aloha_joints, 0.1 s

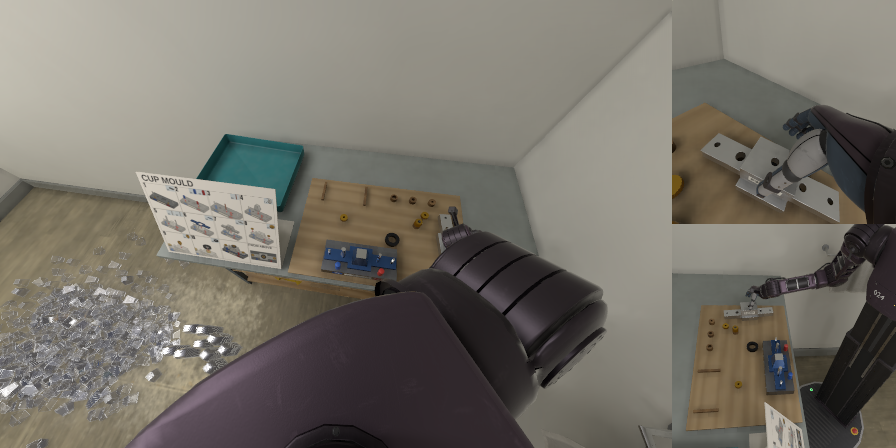R joints -29 19 33 98 -12 -66 113, 190 -541 98, 36 -22 -91, -51 -86 0, 76, tips 12 -5 105, 17 84 105, 3 84 105, -10 85 102, -24 84 88. Torso joints 927. Base. Head -28 62. Camera 106 -33 769, 42 -22 -88, -47 -88 0
[-0.510, 0.331, 0.584, 1.705, -0.208, -1.149, 1.974, 0.95, 0.012, -0.005, 0.105, 0.017, 0.084, 0.105, 0.003, 0.084, 0.105, -0.010, 0.085, 0.102, -0.024, 0.084, 0.088, 0.927, 0.000, 0.000, 0.000, -0.487, 1.082]

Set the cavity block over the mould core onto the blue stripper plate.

[-0.493, 0.322, 0.577, 1.673, -0.228, -1.133, 1.986, 0.86, 0.012, -0.002, 0.105, 0.017, 0.079, 0.105, 0.003, 0.079, 0.105, -0.010, 0.080, 0.102, -0.024, 0.080, 0.090, 0.927, 0.000, 0.000, 0.000, -0.486, 1.082]
